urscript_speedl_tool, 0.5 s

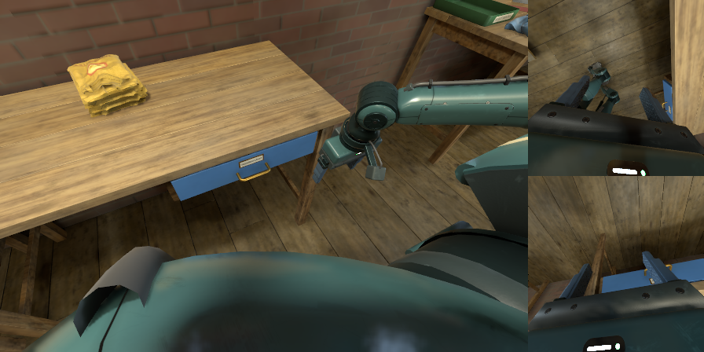R 170 441 363, -7 98 16, -91 1 -43, 90. L -421 212 6, 2 100 9, 14 -9 99, 90. Base. Head -25 52. Camera 1306, 0 79 62, 100 0 0

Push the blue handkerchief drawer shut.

speedl(in_tool([0.005, -0.003, -0.004, 0.01, 0.01, 0.00]), a=5) # right
rq_move(45) # right
speedl(in_tool([0.000, 0.000, 0.000, 0.00, 0.00, 0.00]), a=5) # left
rq_move(47) # left
set_base([0.000, 0.000, 0.000])
set_head([0.00, 0.00])
